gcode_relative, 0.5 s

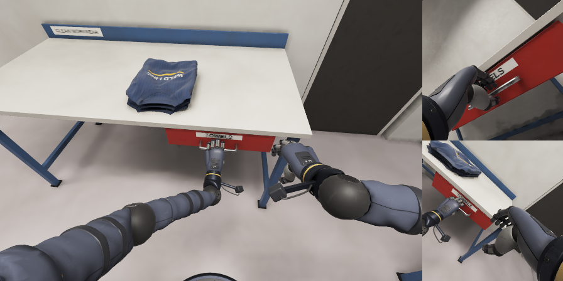R 453 -154 902, 33 6 -94, 92 18 34, 60, tips 15 10 124, 21 84 125, 4 84 125, -12 85 122, -28 87 110. L 666 21 703, 90 -1 -43, -43 0 -90, 21, tips 15 -28 124, 21 -65 126, 4 -65 125, -12 -65 122, -27 -68 109. Base. Head 6 49. Camera 128 8 1360, 66 7 -75, 10 -100 0

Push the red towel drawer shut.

T1 G91 G1 X0.0 Y0.0 Z0.0 A0.0 B0.0 C0.0 S60.1
T2 G91 G1 X0.0 Y0.0 Z0.3 A0.0 B0.0 C0.0 S29.6
T2 M100 (thumb) -0.3 4.2 0.3
T2 M100 (index) 0.1 -5.0 0.0
T2 M100 (middle) 0.0 -5.0 0.0
T2 M100 (ring) -0.1 -5.3 0.1
T2 M100 (little) 0.1 -4.4 0.0
